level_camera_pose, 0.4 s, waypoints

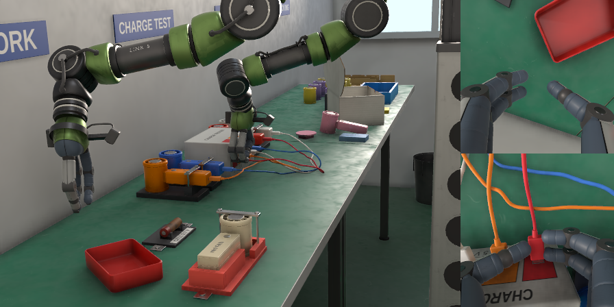R 15 423 1587, -3 100 -5, -34 -6 -94, 12, tips 0 -15 127, 12 13 130, -12 13 130. L -290 346 1086, 1 100 0, -1 0 -100, 24, tips 0 21 146, 12 -20 146, -12 -21 147. Base. Camera 1263, -1 24 97, 100 5 0
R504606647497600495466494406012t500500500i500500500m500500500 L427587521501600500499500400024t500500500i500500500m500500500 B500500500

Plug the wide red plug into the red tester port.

R501605648497600495466494406000t500514492i500488494m500488494 L427587522501600500499500400025t500499500i500500501
